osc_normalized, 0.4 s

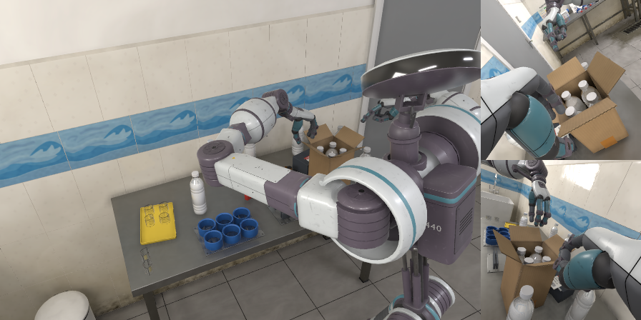R 432 -617 1104, 14 41 -90, 80 49 35, 0, tips 44 96 118, 40 136 150, 8 50 81. L 601 -305 1111, -2 -13 -99, 21 97 -13, 45, tips 21 -25 153, 29 -91 155, 5 -91 155. Base. Camera -283 819 1942, 64 -54 -55, -67 -74 -5

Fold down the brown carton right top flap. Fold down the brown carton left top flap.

[-0.006, -0.030, -0.182, 0.060, -0.021, 0.004, 1.00, 0.000, 0.000, 0.000, 0.000, 0.000, 0.000, 0.000, 0.000, 0.000, 0.004, -0.002, -0.002, 0.000, 0.000, 0.000, 0.24, 0.000, 0.000, 0.000, 0.000, 0.000, 0.000, 0.000, 0.000, 0.000, 0.000, 0.000, 0.000]
